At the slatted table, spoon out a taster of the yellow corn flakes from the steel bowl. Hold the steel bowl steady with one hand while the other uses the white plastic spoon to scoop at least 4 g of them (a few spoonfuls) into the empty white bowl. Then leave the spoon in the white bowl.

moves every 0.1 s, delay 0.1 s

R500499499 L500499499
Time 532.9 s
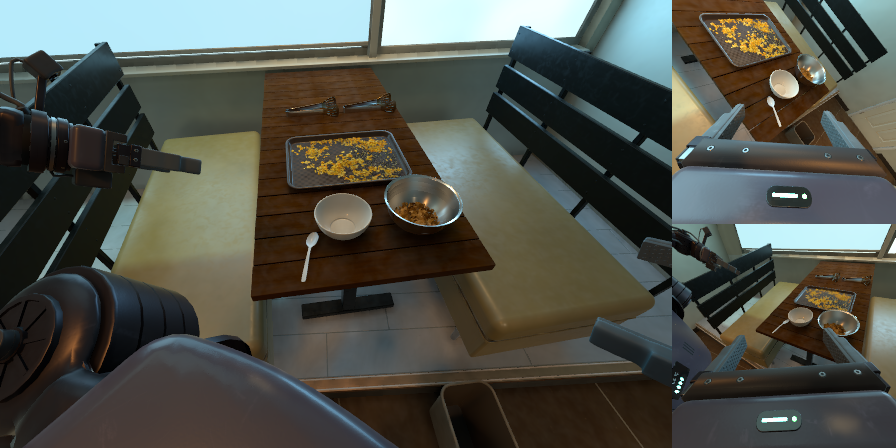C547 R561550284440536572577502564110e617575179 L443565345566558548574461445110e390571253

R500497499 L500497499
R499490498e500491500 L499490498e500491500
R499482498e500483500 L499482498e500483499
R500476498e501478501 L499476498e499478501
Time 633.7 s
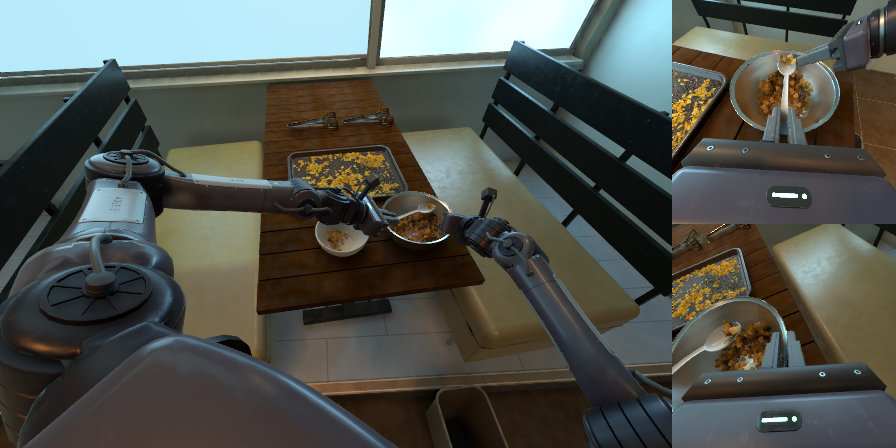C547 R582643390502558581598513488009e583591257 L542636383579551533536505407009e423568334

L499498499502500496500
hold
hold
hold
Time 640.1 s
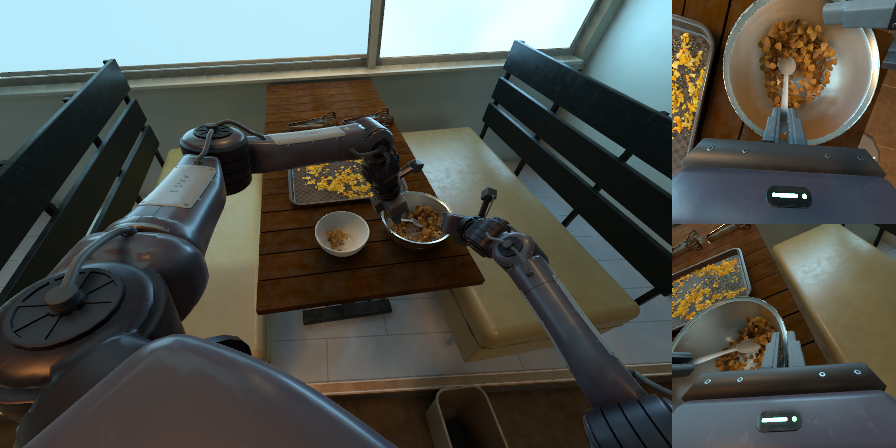C547 R582643390502558581598514488009e583591257 L544643389536592518535505406010e454563344

L495487498506500484500
L493487494506500484500
L493490493507500483500
L494493493507500483500
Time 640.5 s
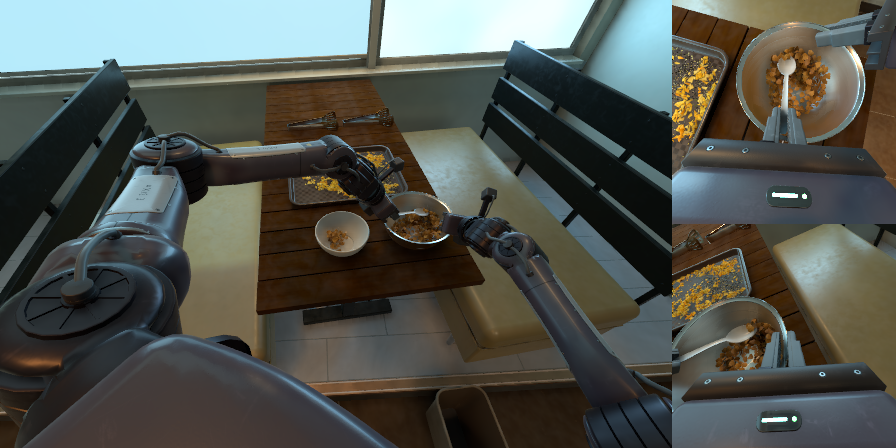C547 R582643390502558581598513488009e583591257 L543639389557578526536504407009e436566340

L495494494507500483500
L496495495507500483500
L496496495506500483500
L497497496505500487500
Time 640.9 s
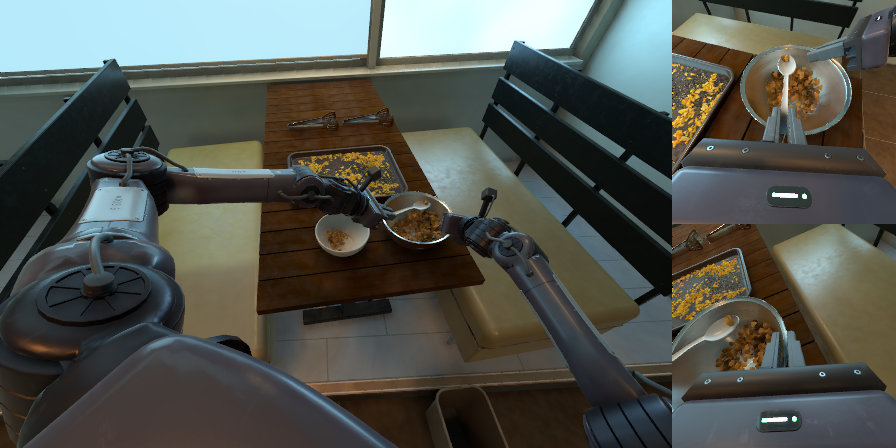C547 R582643390502558581598514488009e583591257 L540636387575558533537505407009e424568334

L498498497504500493500
L500498497502500497500
hold
L501499499
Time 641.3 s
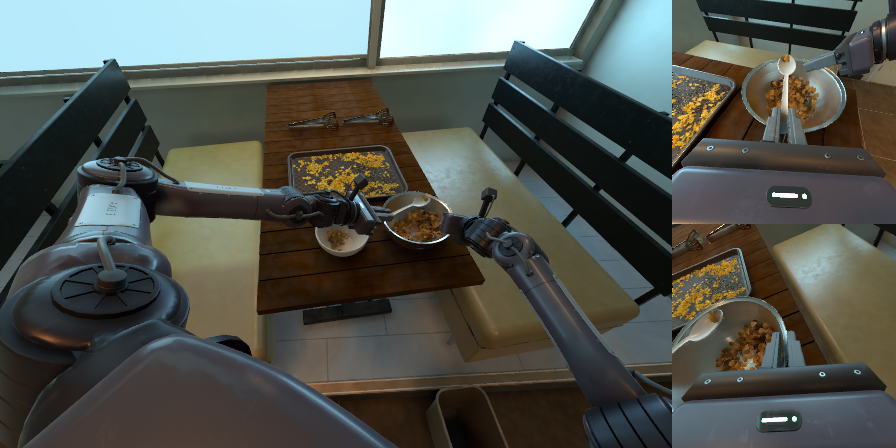C547 R582643390502558581598513488009e583591257 L539636386582545536538505408009e421569332

hold
hold
hold
L491500496
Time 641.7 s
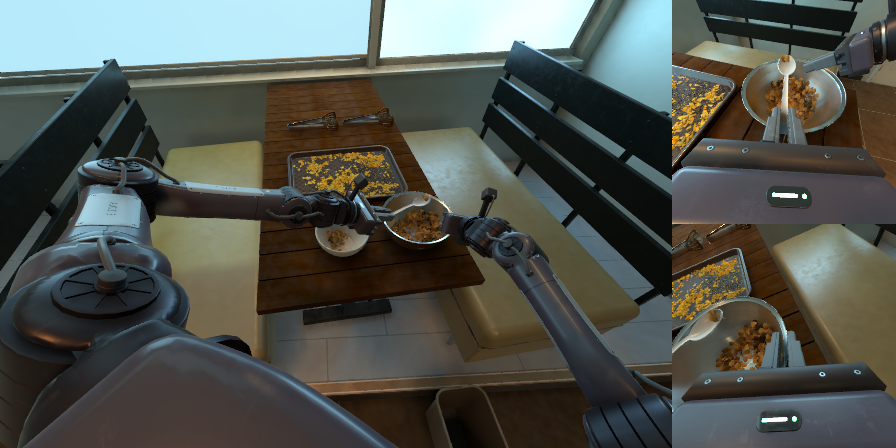C547 R582643390502558581598514488009e583591257 L539636386582545536538505408009e421569332

L481501494
L471502491
L464502489
L460502489
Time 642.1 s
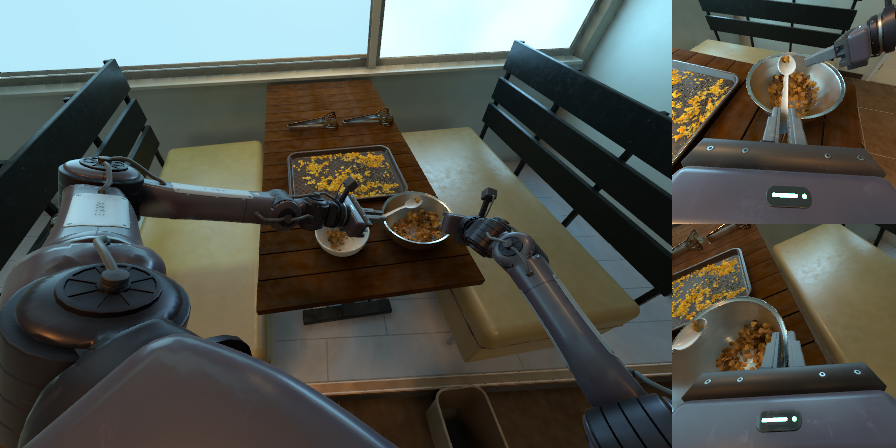C547 R582643390502558581598514488009e583591257 L532636384581546536538505408009e415567329

L460502489501500499500
L460503489
L460503489
L460503489
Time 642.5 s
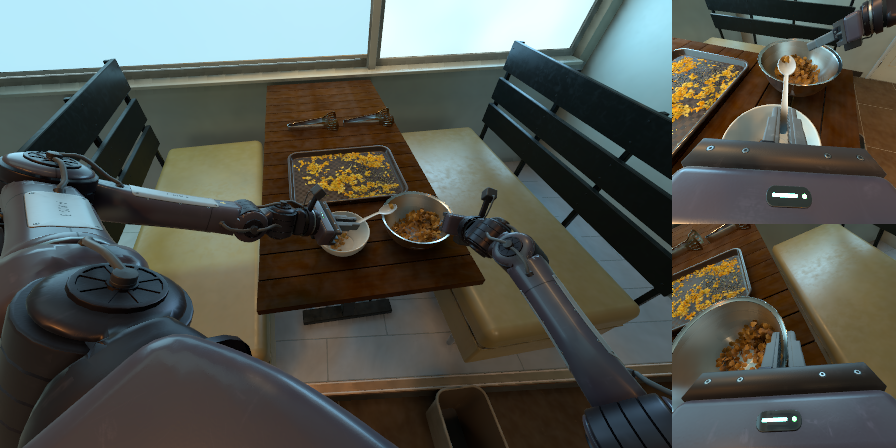C547 R583643390502558581598514488009e583591258 L514638380582545536538505408009e406559322

L461503488500499500500
L460502489
L461502488499499500500
L469502486491495498500
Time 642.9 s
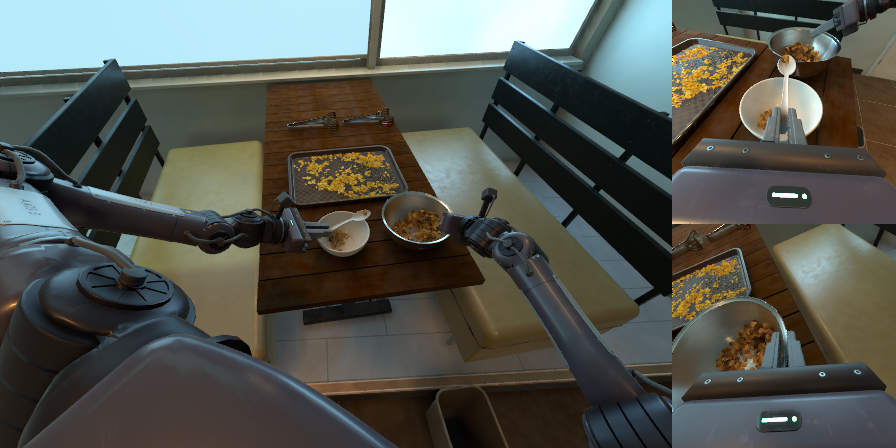C547 R583643390502558581598514488009e583591258 L496639376581545537539505408009e400551316

L479502484482489496500
L493501483472484495500
L505500483465480493500
L512498483461477491500e496499494
